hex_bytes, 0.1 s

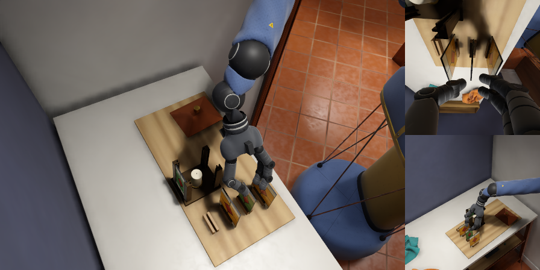R 173 793 334, 32 82 -48, 86 -4 50, 25, tips 0 -24 176, 15 23 178, -15 23 178. Base. Camera 960, 4 85 52, 100 -5 0

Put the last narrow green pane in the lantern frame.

83E7F8853800800800E3C800800800800800800800800800800800800
